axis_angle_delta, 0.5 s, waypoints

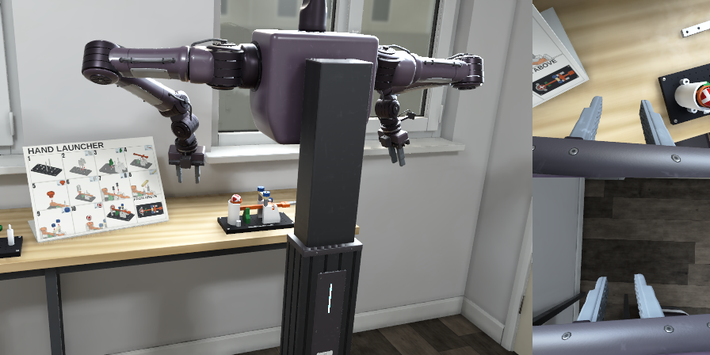R 337 -508 215, 5 -38 -93, -99 -12 0, 31. L 409 236 171, 36 -14 -92, -34 -94 1, 44. Base. Camera -1234 597 709, 89 -34 -30, -34 -94 5

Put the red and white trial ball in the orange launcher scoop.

right position: 0.0 0.0 0.0
left position: 1.0 5.2 0.1; rotation: 0.06 0.09 0.99 3.4
base: 0.0 0.0 0.0
